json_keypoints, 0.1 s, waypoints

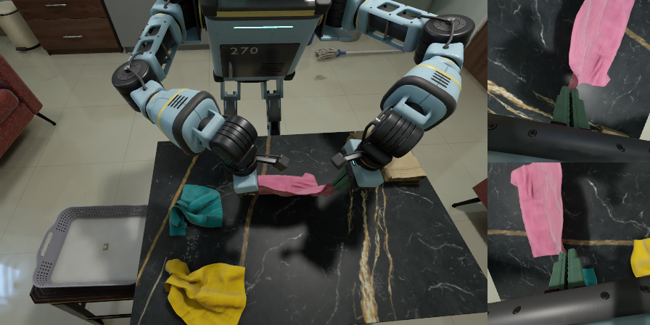R 595 -56 907, -6 22 -97, 100 0 -6, 2. L 596 165 906, -5 -20 -98, -100 -1 5, 2. Base. Camera 918 -103 1471, -58 4 -81, 6 100 1
{"right": {"points": [602.6, -82.1, 1023.7, 584.6, -55.6, 907.5, 606.3, -55.6, 906.2]}, "left": {"points": [601.8, 189.7, 1022.9, 584.9, 165.1, 906.1, 606.8, 165.4, 904.9]}, "base": [0.0, 0.0, 0.000]}

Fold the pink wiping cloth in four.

{"right": {"points": [590.2, -88.6, 1046.4, 569.1, -61.9, 930.9, 589.1, -61.9, 929.0]}, "left": {"points": [589.5, 182.6, 1046.1, 567.6, 157.6, 930.2, 591.7, 158.0, 928.1]}, "base": [0.1, -0.2, 0.000]}
